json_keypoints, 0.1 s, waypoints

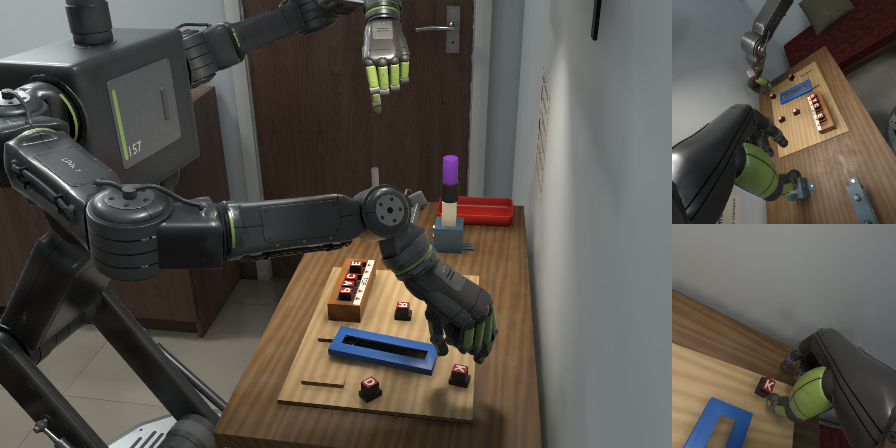R 661 -150 65, 0 1 -100, 100 -3 0, 20, tips 15 23 125, 15 71 126, 7 44 74, -10 40 66, -21 39 59. L 427 217 283, 0 1 -100, -34 94 1, 20, tips 15 -22 124, 15 -71 125, 7 -43 74, -10 -40 66, -21 -39 60. Base. Camera 807 -883 625, -35 82 -44, 93 37 -5
{"right": {"points": [661.1, -150.5, 184.6, 641.6, -149.3, 64.6, 681.2, -150.4, 64.7], "thumb": [15.0, 23.0, 124.7], "index": [14.7, 71.5, 125.5], "middle": [6.6, 43.6, 74.2], "ring": [-9.8, 40.1, 65.7], "little": [-21.4, 39.3, 59.4]}, "left": {"points": [427.0, 216.2, 402.9, 419.7, 235.9, 283.1, 433.3, 198.6, 282.8], "thumb": [14.8, -22.4, 123.9], "index": [15.0, -70.9, 125.3], "middle": [6.6, -43.1, 73.7], "ring": [-9.8, -39.9, 66.2], "little": [-21.0, -38.9, 59.6]}, "base": [0.0, 0.0, 0.000]}

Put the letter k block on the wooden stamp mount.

{"right": {"points": [660.5, -150.3, 184.5, 641.1, -149.2, 64.4, 680.9, -150.3, 64.6], "thumb": [14.9, 22.7, 124.9], "index": [14.6, 70.6, 125.5], "middle": [6.6, 43.8, 74.3], "ring": [-9.9, 40.4, 65.6], "little": [-21.1, 39.2, 59.4]}, "left": {"points": [426.9, 216.1, 403.0, 419.7, 235.3, 283.2, 433.0, 199.0, 282.8], "thumb": [15.0, -21.5, 124.2], "index": [15.0, -70.7, 125.3], "middle": [6.6, -43.3, 73.5], "ring": [-9.9, -40.2, 65.6], "little": [-21.5, -39.0, 59.1]}, "base": [-0.8, -0.2, 0.000]}
